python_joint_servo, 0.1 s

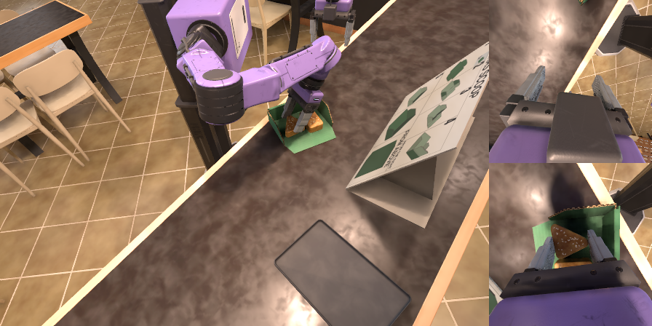R joints 121 63 54 128 -31 -123 65, 329 -281 43, -35 -25 -90, -59 81 0, 63. L joints 155 -8 43 93 9 -76 -36, 424 -41 171, 0 0 -100, -96 27 0, 94. Torso joints 713. Base. Camera 390 -897 647, -23 58 -78, 97 19 -15
right.servo_j([2.114, 1.099, 0.939, 2.226, -0.548, -2.141, 1.142])
right.gripper.move(0.063)
left.servo_j([2.711, -0.134, 0.751, 1.618, 0.154, -1.331, -0.632])
left.gripper.move(0.094)
torso.move(0.713)
base.move(0.000, 0.000, 0.000)

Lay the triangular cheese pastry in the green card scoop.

right.servo_j([2.081, 1.097, 0.936, 2.225, -0.597, -2.106, 1.125])
right.gripper.move(0.058)
